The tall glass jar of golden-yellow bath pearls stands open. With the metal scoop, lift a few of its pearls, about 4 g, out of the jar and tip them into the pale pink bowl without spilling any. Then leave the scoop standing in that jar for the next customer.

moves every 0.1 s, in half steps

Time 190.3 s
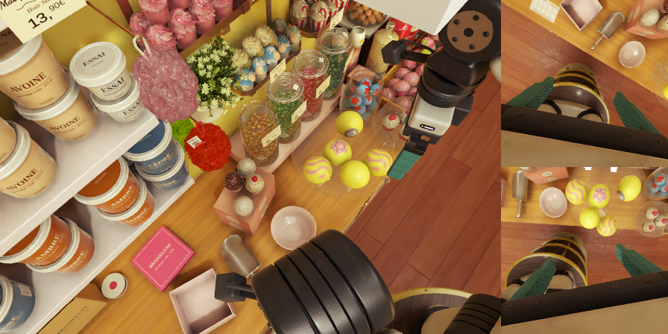C563 R562628321500600500544500590110e614588256 L510628253500600500544500590110e553588181

R502498498 L502500498500500500460
R495496509504502504500 L495522506500488500460
R483492530507502511500 L484560518500470500460
R475488543508504515500 L475582527500448500500
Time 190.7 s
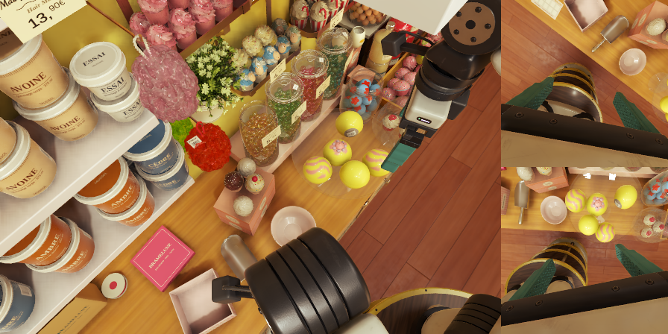C563 R559627326495600503545500589110e613588257 L508637256500600499529500596109e552589182

R473486547508504515500 L475586529500428500500
R473486547508504515500 L477586528502418502460
R475486547510504515500 L477586528502414502464
R475488545510504515500 L477584528502414500500
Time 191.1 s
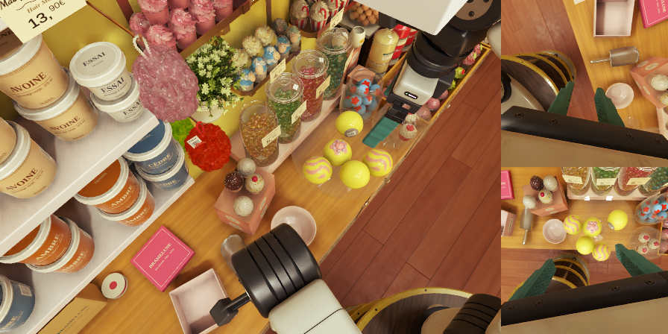C563 R553625337484598510548499588110e610588261 L502657263500600499466501594041e550590188

R473486545510504515500 L477584530502414500500
R473486545510504515500 L475584529502414502500
R475486545510504515500 L475586527500414502500
R475486545510504517500 L477586528500414500500
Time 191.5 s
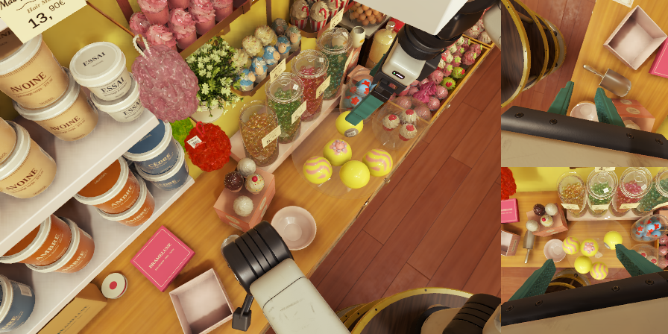C563 R546622348473595517551499586110e607589265 L496677270500600499415501553041e546592197

R475486545510504517500 L477584528502414500500
R473486545510504515500 L475584525502414502500
R473484545510504515500 L477584524502414502500
R475486545508504515500 L479582522502414500500
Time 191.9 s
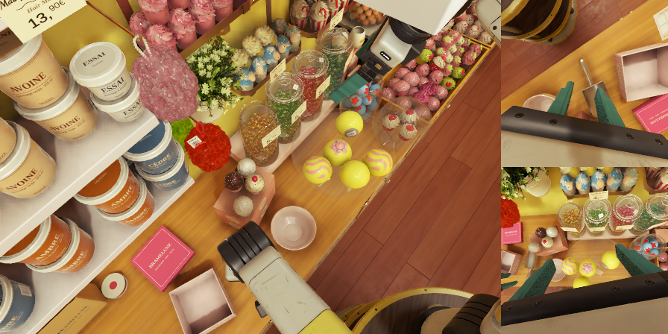C563 R540619359463589525554499584110e605590269 L490696276500600500401500489041e543597209

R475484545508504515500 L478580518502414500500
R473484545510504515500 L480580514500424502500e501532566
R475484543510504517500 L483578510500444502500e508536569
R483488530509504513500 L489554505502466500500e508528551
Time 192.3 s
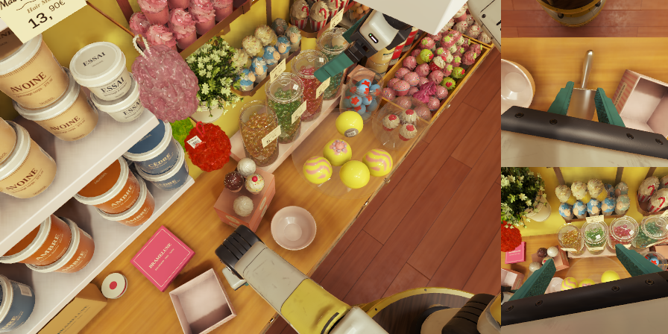C563 R534616370453583531556500583110e602591273 L486714279500600499419500442041e542604224

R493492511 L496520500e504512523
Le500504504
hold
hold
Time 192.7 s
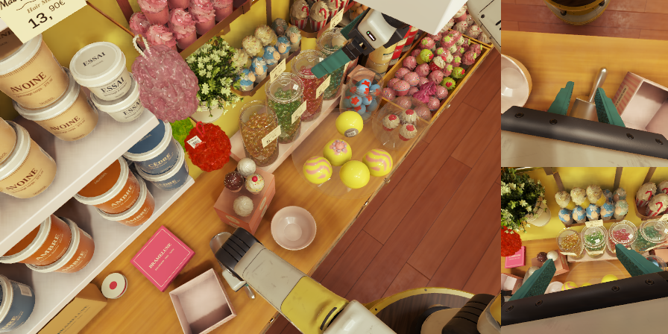C563 R533616371453582533557500582110e602591274 L486715279500600500420500440041e543606226

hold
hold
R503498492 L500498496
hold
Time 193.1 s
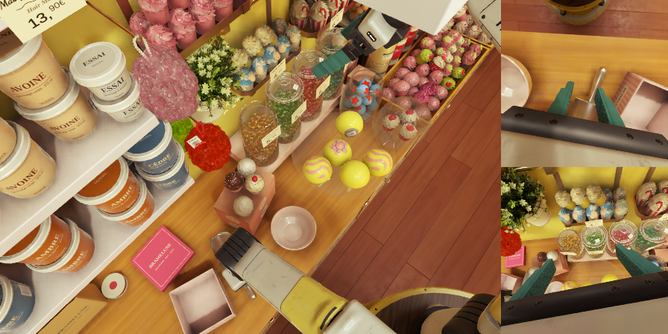C563 R534616370453582533557500582110e602591273 L486715279500600500420500440041e543605226

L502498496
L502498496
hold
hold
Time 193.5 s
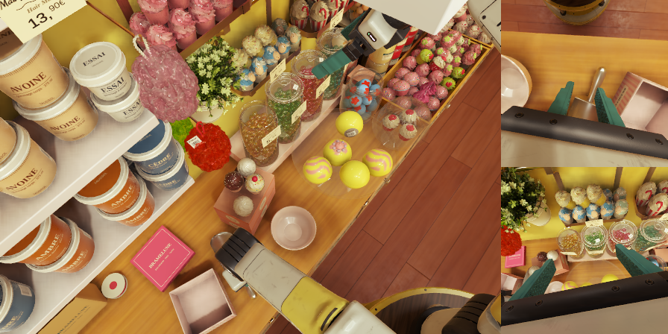C563 R534616370453582533557500582110e602591273 L486715279500600500420500440041e543605226

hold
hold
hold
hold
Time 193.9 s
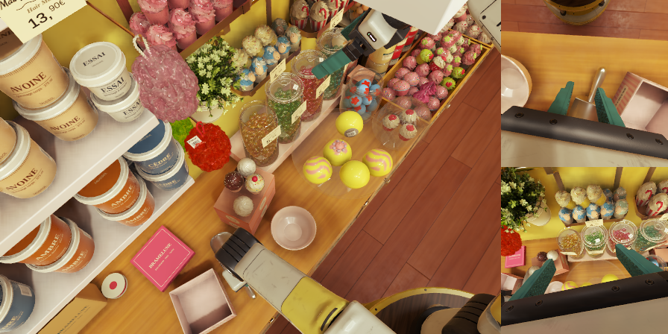C563 R534616370453582533557500582110e602591273 L486715279500600500420500440041e543605226

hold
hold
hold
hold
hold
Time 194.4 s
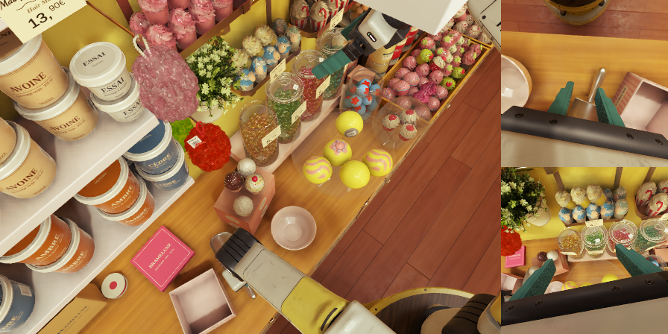C563 R534616370453582533557500582110e602591273 L486715279500600500420500440041e543605226

R508504503500498502500 L480504496497508510500
R513510511502498502500 L460512496496514520500e519514530
R515514514502498502500 L462522498496512520500e524520541
R515514512502498504500 L472530499496510514500e516522538
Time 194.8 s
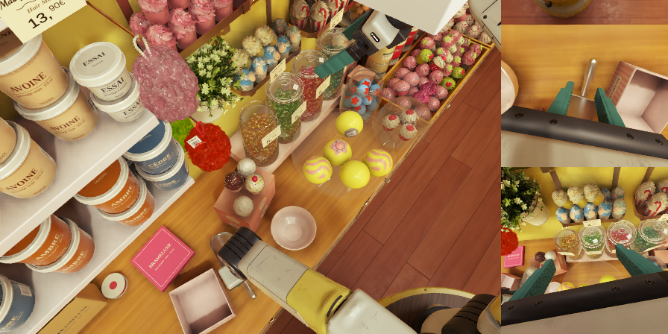C563 R536618373451581533556500583110e603591274 L480718279490599498416490446041e546608231

R515514512502496504500 L482536500499506508500e504524533
R515514512504496502500 L492540501e501524530
R515514514504498502500 L498536504e501526530
R517514512502498502500 L497530506e497524526
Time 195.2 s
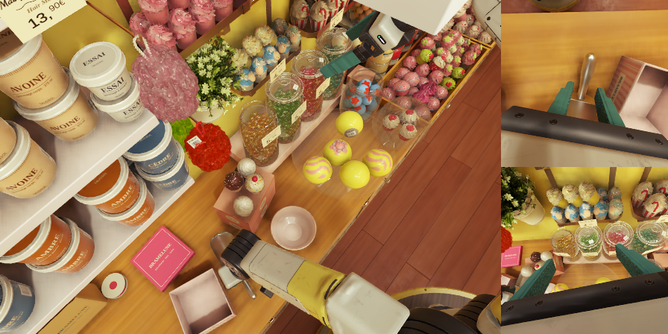C563 R539622376449579533554500584110e604591274 L477726280486599497415487448041e547613237

R515514514502498504500 L497530506
R513512511502498504500 L496528504
R509506505 L498516502
hold
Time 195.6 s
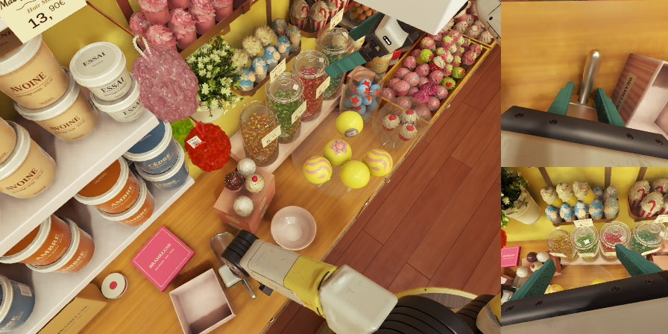C563 R541625379446578533552501585110e604591275 L476732281486599497415487448041e546616241

hold
L502498496500500500460
hold
L500498498
hold
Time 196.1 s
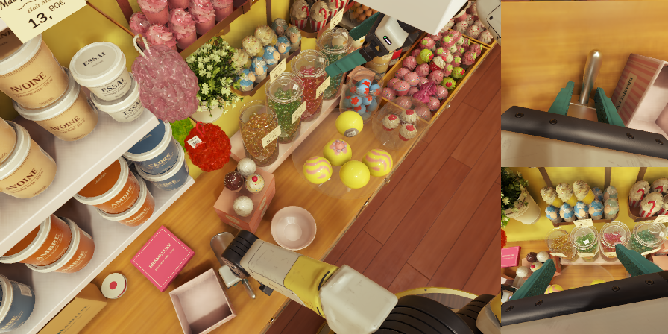C563 R541625379446578533553501585110e604591275 L476732281486599497415487448028e546616241

hold
hold
hold
hold
R508506503502498500500 L509472491
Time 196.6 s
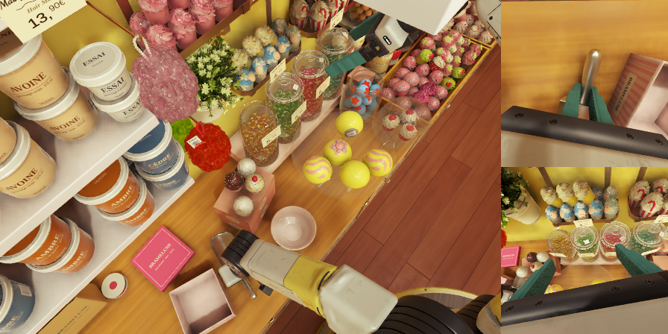C563 R541625379446578533553501585110e604591275 L476732281486599497415487448017e546616241

R513512510502498502500 L520444480502500498500
R517514514502498504500 L533430472503500494500
R517514514502498504500 L540424464503500494500
R515514514502498502500 L542418462502500496500
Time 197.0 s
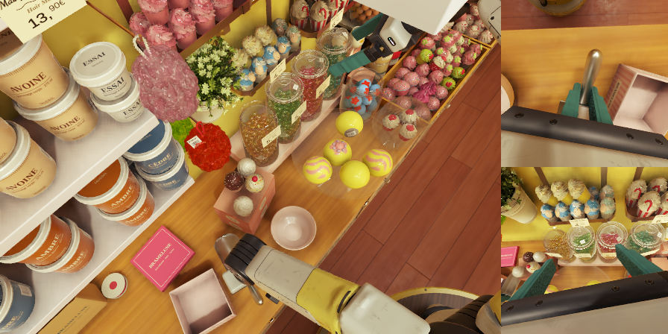C563 R544628383444576532551501586110e604592276 L482718276489599499415490448017e551606231

R515514512502498502500 L546414463502500496500
R515514512504496504500 L544410469502502496500
R515514514 L539406478502506500500
R515514514502498502500 L533406494503520506500
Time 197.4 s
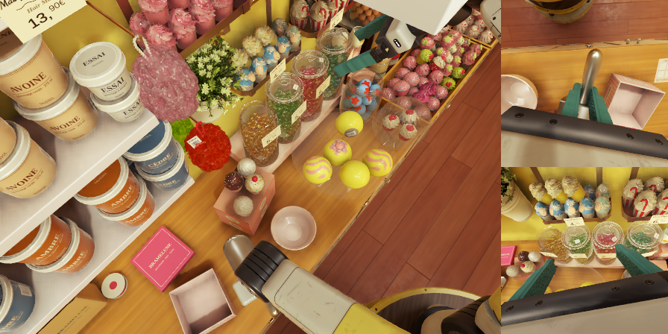C563 R547632386442575532549500587110e604593278 L492698270490600502414493450017e559596215

R515514514502498502500 L529406509505538513500
R515514512502498504500 L523408525506556519500
R515514512502498504500 L522410541505570527500
R515514514504498502500 L518412554502578534500
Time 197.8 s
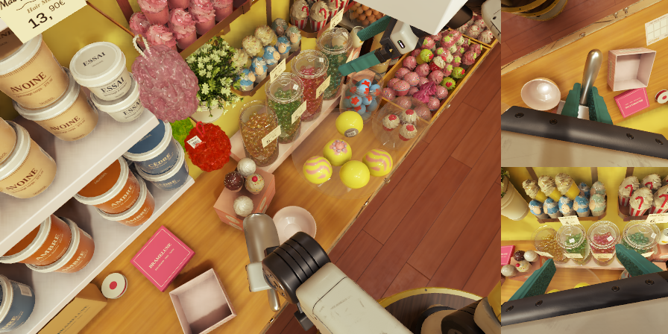C563 R550635390439573532547501588110e605594281 L497678276479597512403480488017e564590199

R515514514504498502500 L517414562502580540500
R515514512502496502500 L519414566499578544500
R515514512502496504500 L517412566497574548500
R515514514 L517416568492572551500
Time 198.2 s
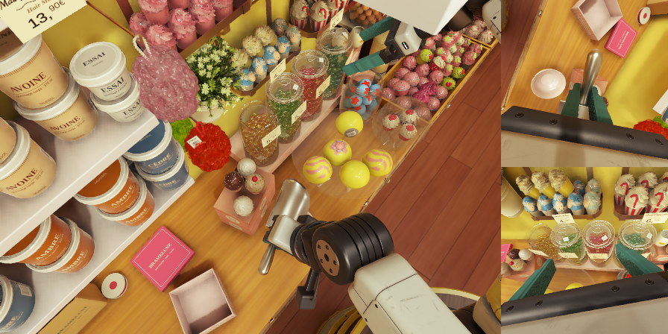C563 R553639394437571531545501589110e605595284 L501659291460587529425451543017e566588192

R515512514502498502500 L516420572488570553500
R515512514504498502500 L515428578482566554500
R515514512504498504500 L515436582480562556500
R515514512502498504500 L514444588475558558500
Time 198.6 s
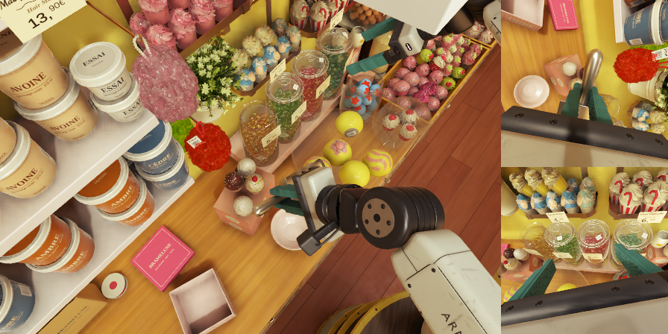C563 R556643397435569532544500590110e605597287 L504643309445572543481439577017e569589196

R517514512502498502500 L514452592471556559500
R515514514502496502500 L511458596469554561500
R513512511 L509460596467550561500
R508506505502498502500 L509462596469542561500
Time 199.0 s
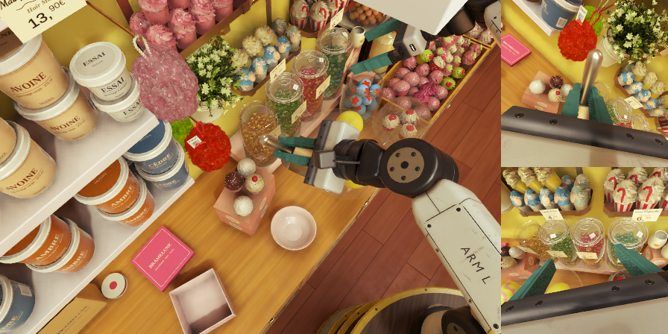C563 R559646401433567531541500591110e606599292 L506633331435556552539466586017e573593210

L505466595473536557500
L498472592482526550500
L488478587493516544500
L478484584506508535500
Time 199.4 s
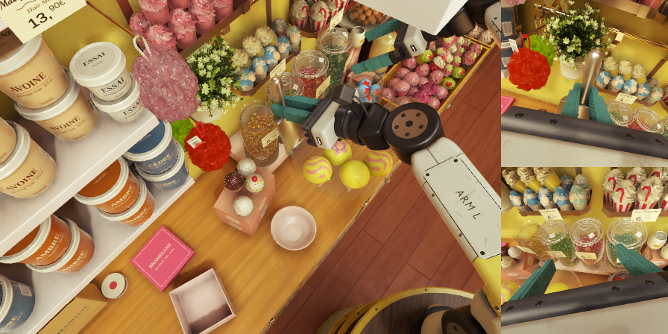C563 R559646401432567531541500591110e606599292 L505628352428537558563500578017e576602227

L471490579517502526500
L463496576524500523500
L464496568524500521500
L479498540515500512500
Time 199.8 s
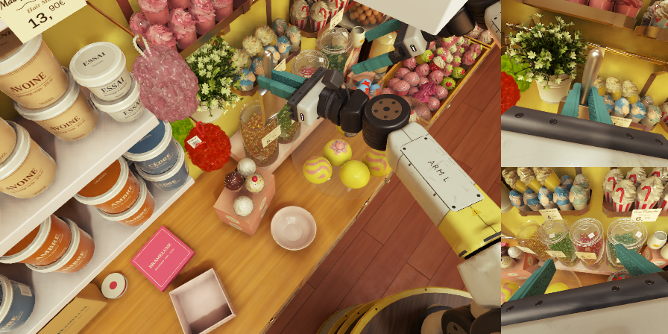C563 R559646401432567531541500591110e606599291 L498627371424515563563501577017e579616244

L493496509
R503496494 L499494492502500500500
hold
L500498496
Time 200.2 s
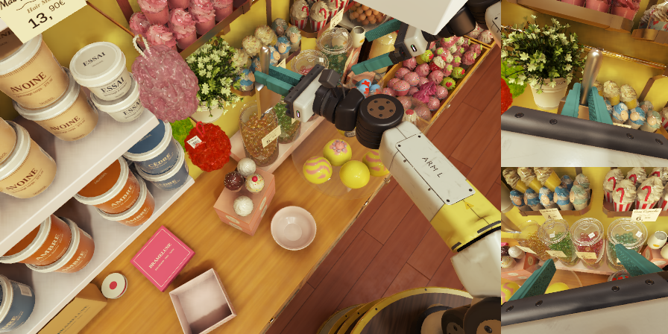C563 R560646401432567531541500591110e606599291 L497627372423513563564501577017e579617246

hold
hold
Le484496498
Le472492495
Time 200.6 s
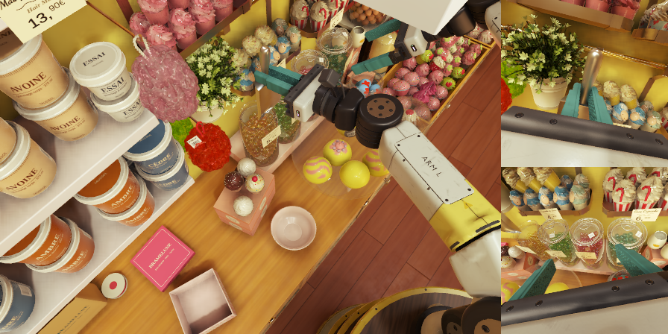C563 R560646401432567531541500591110e606599291 L497627372423513563564501577017e578617245

Le470492495
L498506498504500502500e484500502
L494528503509500509500e512520517
L489546507513500513500
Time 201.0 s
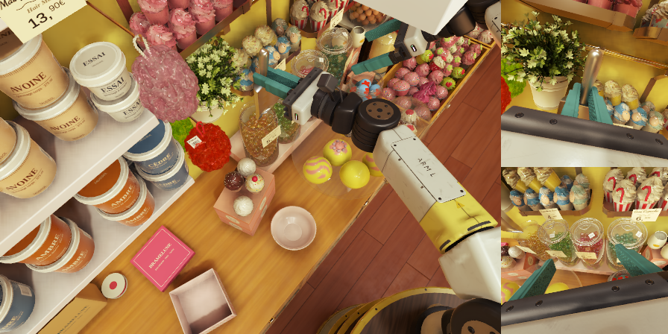C563 R559646401432567531541500591110e606599292 L496630373423509563564500577017e576617246

L489550509513500513500
L489546507509500511500
L487544505507500507500
L487540505506500505500e493532525
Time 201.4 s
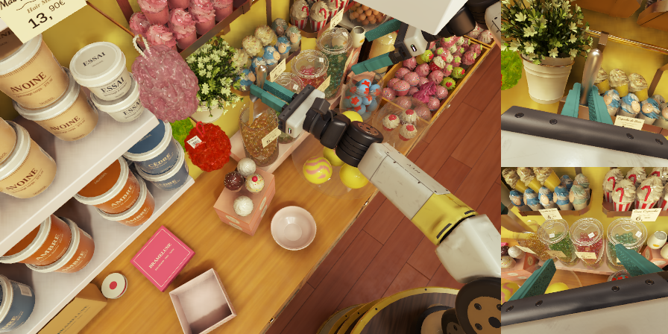C563 R560646401432567531541500591110e606599291 L493641375423498564564500577017e582626253

L491538505504500504500e482524520
L491534505
L493528505498500498500
L493524505492500495500
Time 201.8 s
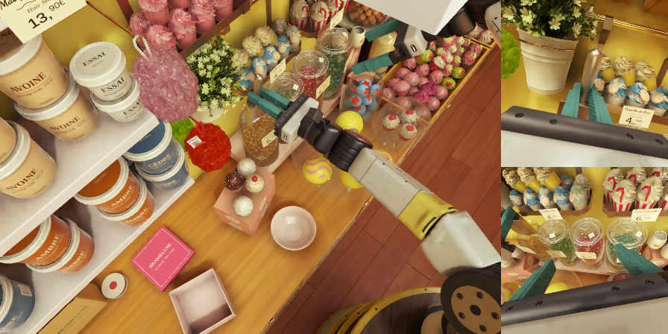C563 R560646401432567531541500591110e606599291 L491648377423496563564500577017e580630256

L493524507483500490500
L495522509477500485500
L497516508474500483500
L499506506475500485500
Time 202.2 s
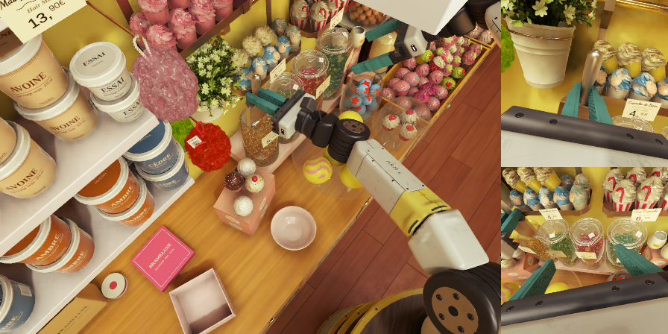C563 R560646401432567531541500591110e606599292 L490652380423512562563505577017e572628255

L500494504483500488500
L500484502489500493500
L498478502
L498474502498500500500
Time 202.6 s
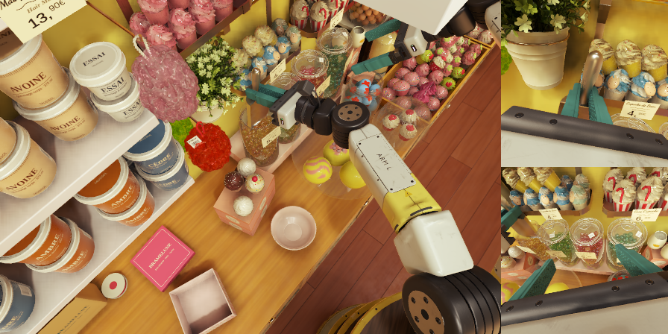C563 R560646401432567531541500591110e606599292 L490650381424523560563509577017e565627254

L498470502498500500500
L502470500
L504470498
L505470494
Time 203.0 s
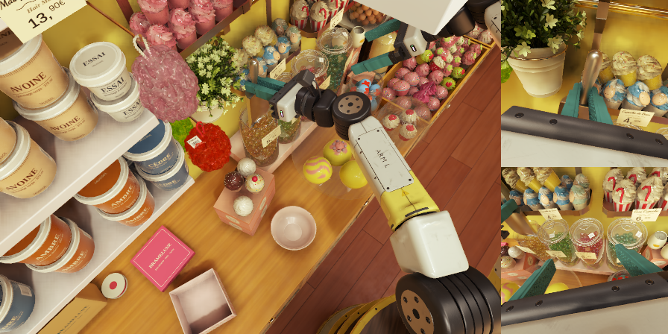C563 R559646401432567531541500591110e606599292 L490644382424523560563510577017e563628254

L507470493
L507476495500500500500
L504486496
hold
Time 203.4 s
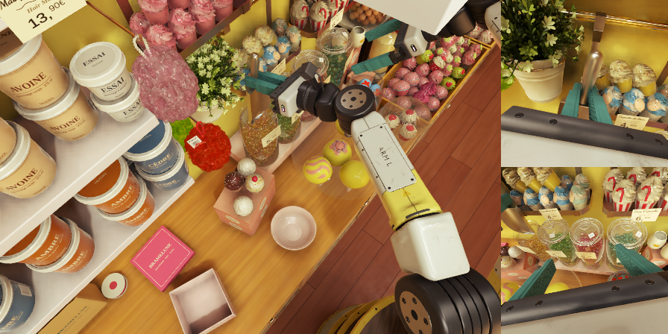C563 R559646401432567531541500591110e606599291 L491640381424524560563510577017e562627254

hold
hold
hold
hold
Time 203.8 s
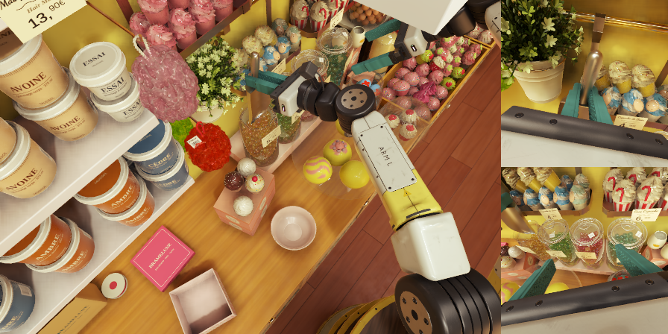C563 R560646401432567531541500591110e606599291 L491640381424524560563510577017e562627254

hold
hold
hold
hold
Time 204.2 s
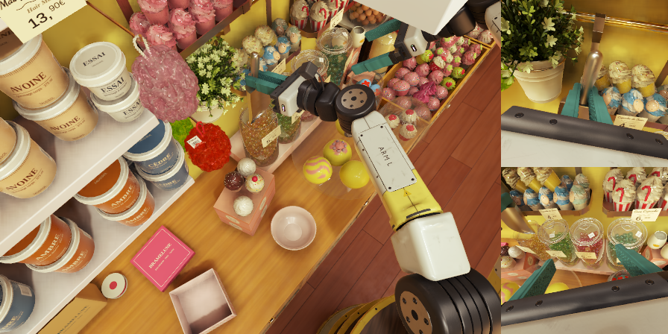C563 R560646401432567531541500591110e606599291 L491640381424524560563510577017e562627254

hold
L503506492502502500500
L503516490504502500500
L503518490504502500500
